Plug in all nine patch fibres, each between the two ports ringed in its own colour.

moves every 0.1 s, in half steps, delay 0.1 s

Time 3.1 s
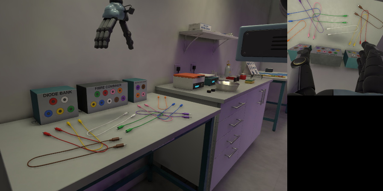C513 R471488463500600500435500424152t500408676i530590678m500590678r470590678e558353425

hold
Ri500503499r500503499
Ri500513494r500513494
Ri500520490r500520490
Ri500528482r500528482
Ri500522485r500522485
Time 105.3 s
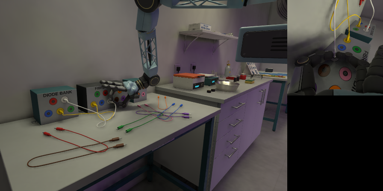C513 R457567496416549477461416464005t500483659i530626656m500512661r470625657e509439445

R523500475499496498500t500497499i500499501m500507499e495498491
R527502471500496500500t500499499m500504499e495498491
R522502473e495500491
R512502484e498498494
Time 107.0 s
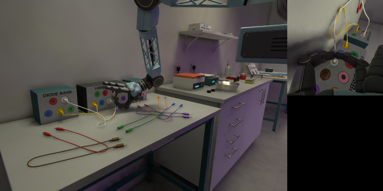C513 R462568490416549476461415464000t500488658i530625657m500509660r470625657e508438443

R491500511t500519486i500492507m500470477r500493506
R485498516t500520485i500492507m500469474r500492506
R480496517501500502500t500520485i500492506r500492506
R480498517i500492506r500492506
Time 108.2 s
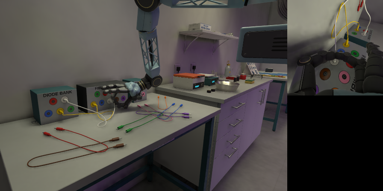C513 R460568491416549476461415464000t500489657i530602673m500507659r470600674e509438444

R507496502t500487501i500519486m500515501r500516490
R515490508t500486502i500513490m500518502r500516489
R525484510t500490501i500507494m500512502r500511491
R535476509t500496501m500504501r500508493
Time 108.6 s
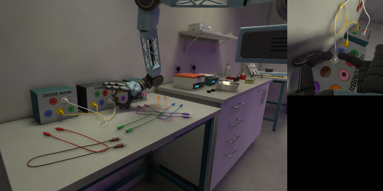C513 R463567492416549476461415463019t500478658i530622659m500520660r470619662e509437445

R542468503t500499500
R554470503503500495500e503470495
R563476514511502488500e498470486
R572486527518504479500e492466473
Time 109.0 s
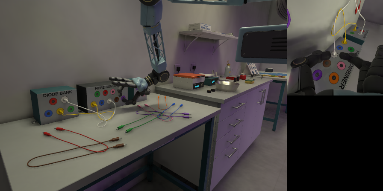C513 R472561494417551477459417462023t500476658i530624657m500522660r470625657e510432445

R580498539529506469500e484466455
R582504545535508461500e477472440
R582510548538510456500e471482427
R576516550540512454500e464496417
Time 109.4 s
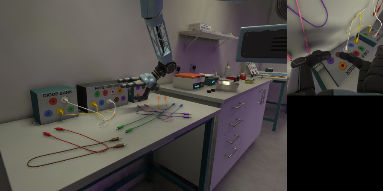C513 R489561502430572494441438449023t500476658i530624657m500522660r470625657e508426437

R572522549541512453500e460516410
R561526542540510452500e459532405
R552532534537510454500e460544402
R537534526529508464500e469550426
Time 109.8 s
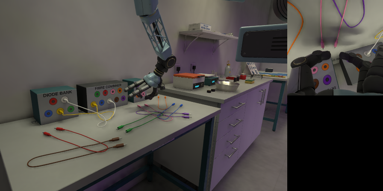C513 R503565511453587517424470442023t500476658i530624657m500522660r470625657e500428421

R523538517518506479500e480546456
R511536509509504489500e487540477
R504528505
R500516500
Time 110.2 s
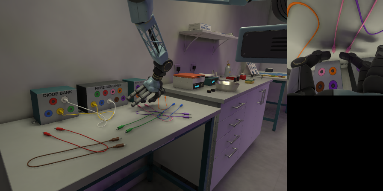C513 R509573516470590531418492443023t500476658i530624657m500522660r470625657e496437411

hold
hold
hold
R505506496
R508512493
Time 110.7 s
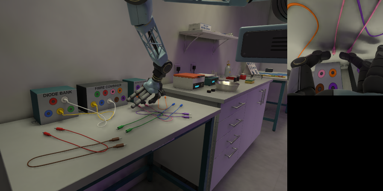C513 R509575515471590531418493443023t500476658i530624657m500522660r470625657e496439411

R506516495
R502516499
R500514500
R500508500
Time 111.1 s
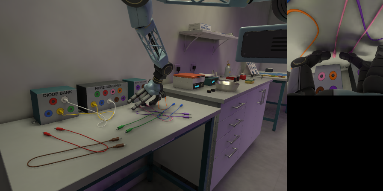C513 R510577515471590531418493443023t500476658i530624657m500522660r470625657e495441411

hold
R500502500
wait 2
R498502504t500503501m500496500
R497500505t500505501m500495500
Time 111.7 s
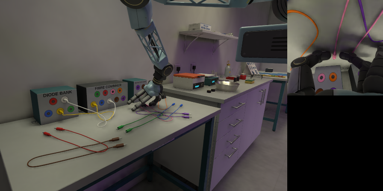C513 R510579515471590531418493443022t500476657i530624657m500522660r470625657e495442411

Rm500495500
R498502501t500504500m500495500
Rt500503500m500495500
Rt500503500m500495500
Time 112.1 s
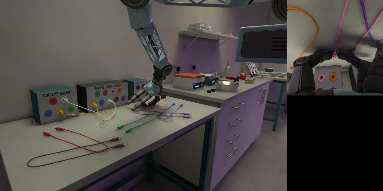C513 R510579515471590531418493443012t500481658i530624657m500516660r470625657e495442411

Rt500503500m500495500
Rt500503500m500495500
Rt500499500m500499499
Rt500501499i500498502m500495497r500498502
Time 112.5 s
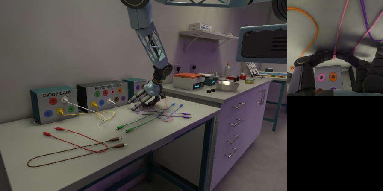C513 R509579515471590531418493443005t500483658i530624657m500512661r470625657e495442411

Rt500503498i500496503m500494496r500496504
Rr500495504
Rt500503499m500495498
Ri500496504r500499501
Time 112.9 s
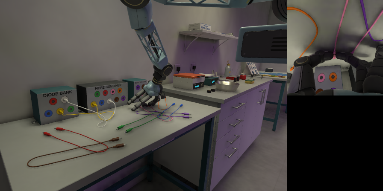C513 R509579515471590531418493443005t500483657i530623659m500511660r470622660e495442412

Rr500498501
hold
Ri500499501r500498501
R498500501500500500500
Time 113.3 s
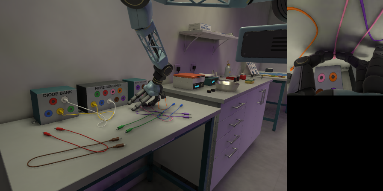C513 R509579515470590531418493443005t500483657i530621660m500511660r470618662e495442412

R500496503
R503482503r500500501
R507468505498500501500i500499501r500499501
R513460512492498509500t500504498i500498501m500494497r500497503e513468533
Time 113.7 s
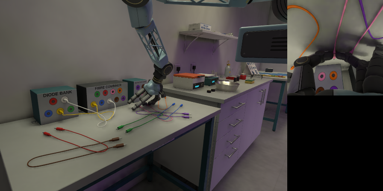C513 R510577516470590531418492443005t500483658i530621660m500511660r470619662e496440412

R521460524485494519500t500505498i500497502r500497502e524472570
R526468530478492527500m500493496r500497502e533488599
R528474532474492534500t500506497i500494504m500492496r500499501e547496623
R528480532471492536500i500494504m500491495r500497502e559496634
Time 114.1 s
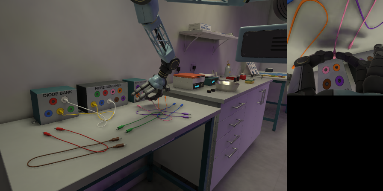C513 R514569520456588519423475442004t500483658i530618662m500511660r470615665e500435424

R526484533468490536500t500507497m500490495e572504642
R525486531468490536500t500507496m500489494r500500499e578514637
R524490530468490536500t500508496m500488494r500499500
R519494531466490538500m500487493
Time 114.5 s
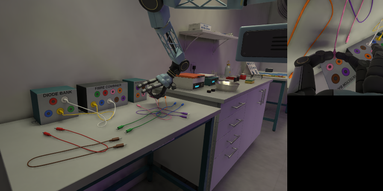C513 R517566525438578501434448445004t500483658i530613666m500511660r470613666e513436451

R513500533466490538500t500509495m500486492
R505506533473492529500
R495510531482494519500t500510494i500499501m500485491r500498501
R487510522i500498502r500498502
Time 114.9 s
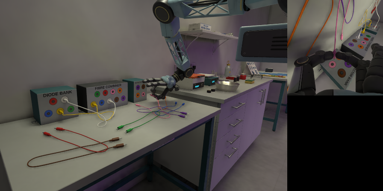C513 R520565531422559481453424456004t500483658i530612666m500511661r470613666e530444473

R489510515498500504500i500494504m500484490r500495504
R494506508t500511493i500492505m500483490r500493504
R498502504i500492505r500492505
Ri500492505r500492505
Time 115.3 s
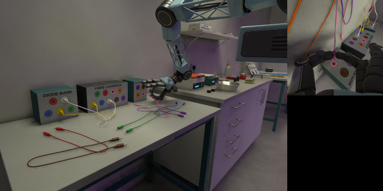C513 R518567535420555478457420458004t500483658i530606670m500511661r470606670e534448477

Ri500492504r500492504
hold
Ri500506496r500506496
Ri500520487r500520487
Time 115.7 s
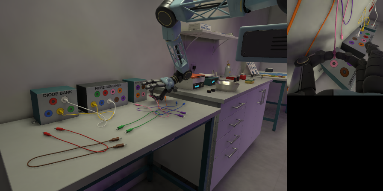C513 R518567535419555478457420458004t500483658i530598675m500511661r470598675e534448477

hold
Ri500518487r500518488
Ri500511491r500511492
Ri500508493r500508493
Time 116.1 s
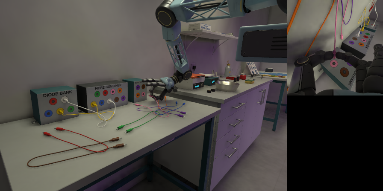C513 R518567535419555478457420458004t500483658i530617662m500511661r470618662e534448477

Ri500505496
Rr500503497
hold
hold
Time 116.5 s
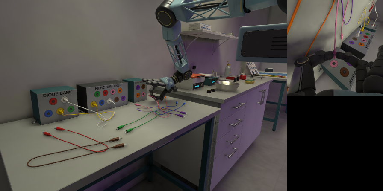C513 R518567535419555478457420458004t500483658i530626655m500511661r470622659e534448477

R494500508493498501500
R486500518486496502500
R481500524484494503500
R479500524486494502500
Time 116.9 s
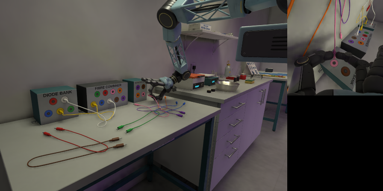C513 R516567537419553473458417462004t500483658i530626655m500511661r470623658e536449479

R480498520491498502500
R482498516
R486500515
R489500512
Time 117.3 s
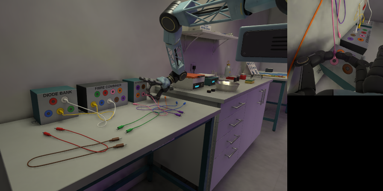C513 R512567541419550469460415466004t500483658i530626655m500511661r470623658e539453482

R491502511
R492500509
R494500505
hold
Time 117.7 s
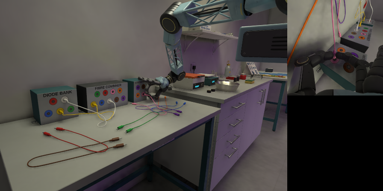C513 R510567543419550469460415466004t500483658i530626655m500511661r470623658e540454482

hold
R498498501499498498500t500505498i500496504m500492496r500499500
R501498502497494497500t500510494i500493506m500484490r500497503
Rt500516490i500493506m500476483r500494505
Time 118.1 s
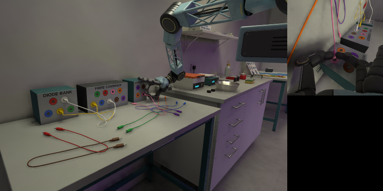C513 R510567543420551468459415466004t500483658i530625657m500511661r470621660e540454482

R500500500499498498500t500518489i500493506m500473481r500493506
R496500501t500515491i500492506m500478485r500491507
R493500504t500512493i500492506m500483489r500492506
R491500508t500514491i500492506m500479487r500492506
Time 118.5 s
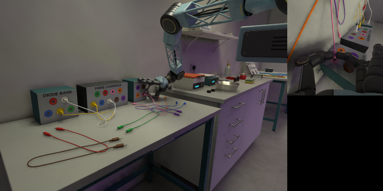C513 R510567543421551466460415466004t500483659i530615665m500511661r470616664e540455483

R489502509t500516489i500492505m500476484r500492506
R491502508t500518488i500492505m500473481
R491502508t500520486i500493504m500471478
Rt500522484i500493504m500468475
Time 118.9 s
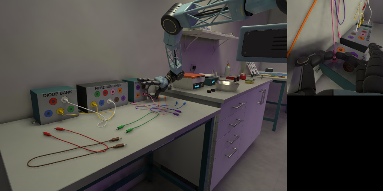C513 R509567544420550466461415465004t500483659i530606671m500511661r470616665e541456483

Rt500523483i500494503m500467473
Ri500508495r500507494
Ri500520487r500513489
Rr500515486
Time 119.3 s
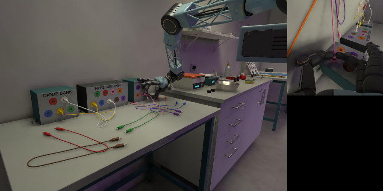C513 R509567544420550467461415465004t500484659i530605671m500511661r470618663e541456483

Ri500516487r500513487
Rr500502498
Ri500507493r500496504
Ri500507494r500493507
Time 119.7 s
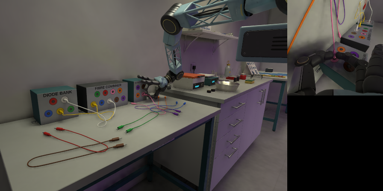C513 R509567544421551466460415466004t500484659i530621661m500511660r470630651e541456483

hold
hold
hold
R498502501500502500500t500512492i500501500m500481488
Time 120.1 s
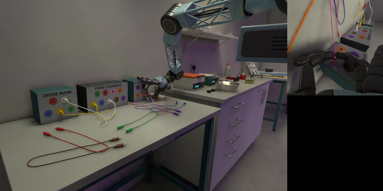C513 R509567544421551466459415466004t500484659i530625657m500511660r470625657e541456483

R497502500501504502500t500500499i500499501m500499500r500501499e493502498
Rt500499500m500500501e495504497
R500502500501502502500t500499500m500501500
Rt500498500i500499501
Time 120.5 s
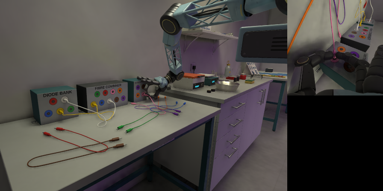C513 R508567544420551468460415466005t500483659i530625657m500511661r470625656e540456482

R503500497501502502500m500502499
R509500486t500495500m500505500
R517500477501500502500t500498500m500505500r500499501
R522502473504504505500t500499499i500501499m500504500
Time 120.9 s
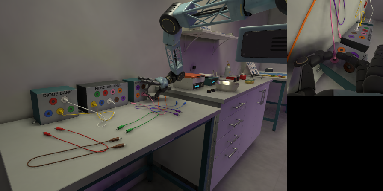C513 R509567543419550469460415466008t500481659i530624658m500513660r470626656e540455482

R520504474508510506500t500501499
R512504484507508505500
hold
hold
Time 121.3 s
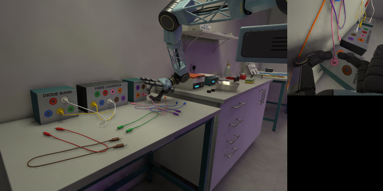C513 R513568539416549476461415464013t500480658i530623658m500517660r470625657e538452481

hold
hold
Rt500504500m500496500
Rt500506500m500494500
hold
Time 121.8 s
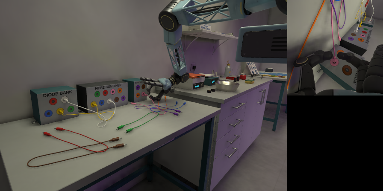C513 R513568539416549475461415464010t500482658i530623658m500515661r470625657e538452481

Rt500505500m500494500
Rt500504500m500494500
Rt500504500
R496500501t500504499
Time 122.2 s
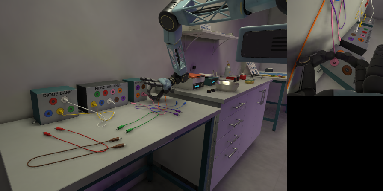C513 R513568539416549475461415464000t500487658i530623658m500509661r470625657e538452481

R493500504t500505497i500500499m500491495r500498502
R488498508t500512492i500497502m500479486r500495504
R485498513t500519486i500494505m500469475r500493506
R480496517t500520485i500493505m500467472r500493506
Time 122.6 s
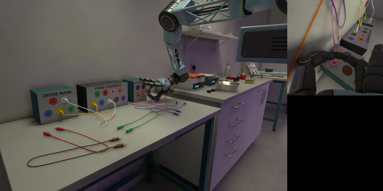C513 R512568539416549475461415464000t500489658i530620661m500507661r470623658e538452481

R478498517t500520485i500494504r500492506
R479500513i500496503r500492506
Ri500499501r500492506
Rr500492505
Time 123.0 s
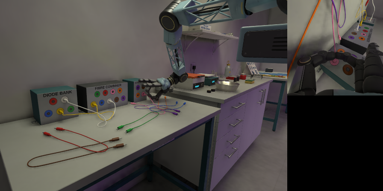C513 R511568540416549475461415465000t500490657i530607671m500507660r470614666e539453481

R482496513r500493505
Rr500496502
R487498509t500517488i500501499m500471477r500501499
R494500502498500501500t500505495i500506496m500486489r500505496
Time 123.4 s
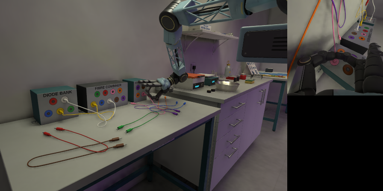C513 R511568540416549475461415465000t500490657i530609670m500507660r470606672e539453481

R503500500t500492500i500514489m500507498r500518487
R507498502t500487501m500515500r500518487
R515492505t500486502i500511491m500517501
R525484510m500512502r500506495
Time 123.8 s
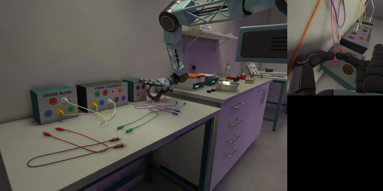C513 R511568540416548475461415465009t500482657i530620661m500515659r470617664e539453481

R531474505t500496501i500503497m500504501r500505496
R532464494t500499500r500505496
R518460479503496495500e477468480
R499462469509488486500i500503497r500504496e456458459
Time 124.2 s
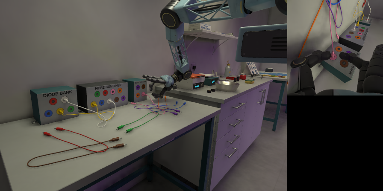C513 R518562541416549475461415465023t500476658i530622660m500522660r470622660e540449482

R474470461517478474500e443444444
R460482458527470461500e442416431
R450494456536464453500e441402418
R445508455542460447500e441408408
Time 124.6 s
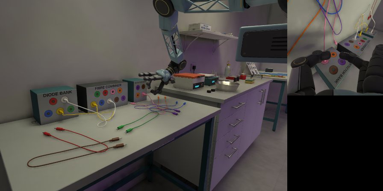C513 R513557533433568472452431446023t500476658i530622660m500522660r470624657e530437472

R443518457544462448500i500504496e441422403
R446528460546464449500e443438399
R454536466546468452500e440466396
R459542472545472458500e429502386
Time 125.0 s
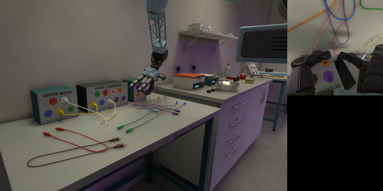C513 R503562524468593484453469417023t500476658i530622660m500522660r470625657e519420453

R470546478536478468500
R481546485521488482500
R493540495509496492500
R499530498
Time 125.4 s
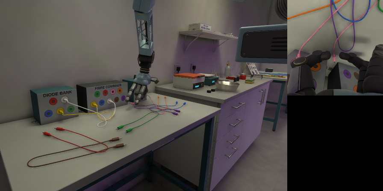C513 R498572521487599501460496408023t500476658i530622660m500522660r470625657e508423436

R499516498
R499506498
hold
hold
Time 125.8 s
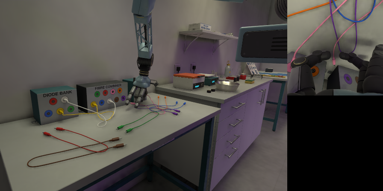C513 R498575521488599502461497408023t500476658i530622660m500522660r470625657e507426435

hold
R502506499502500499500t500503500i500503497m500496500
R501512502t500504498i500502498m500493497r500498502
R501516502t500501500i500503497m500499500r500500501
R501516502t500501500m500497499
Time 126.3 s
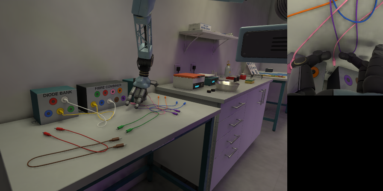C513 R498576521488599502461497408018t500477658i530621660m500519660r470624657e506427435

R500514500t500507497i500501499m500489495r500495504
R500512500t500500501i500504496m500500501r500499500
R500508500t500500501i500503497r500503497
R500506500i500505496r500503497
